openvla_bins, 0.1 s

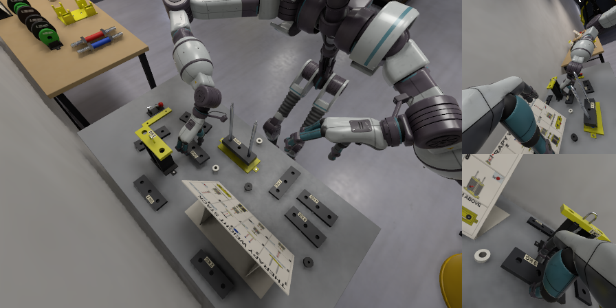R -173 -31 965, -5 51 86, -74 56 -37, 50, tips 21 21 153, 31 91 154, 6 91 155. L 226 -13 589, -33 44 84, 94 26 24, 119, tips 21 14 152, 30 -130 154, 6 -130 154. Base. Camera 881, 3 -50 -87

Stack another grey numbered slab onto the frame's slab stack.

128 128 128 128 128 128 75 128 128 128 128 128 128 128 128 128 128 128 128 128 128 128 255 128 128 128 128 128 128 128 128 128 128 128 128
